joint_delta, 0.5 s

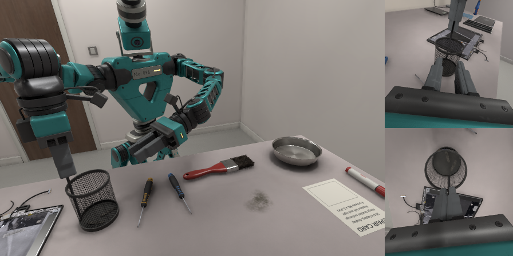R joints -38 113 40 90 -74 91 -65, 430 -451 151, -1 -5 -100, 98 -18 0, 5. L joints 82 -11 -94 54 -23 34 -79, 453 -306 125, -14 -95 -26, -99 15 0, 27. Torso joints 140. Camera 846 -504 369, -64 65 -41, 73 68 -7

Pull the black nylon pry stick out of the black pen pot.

R482466517426588488415495
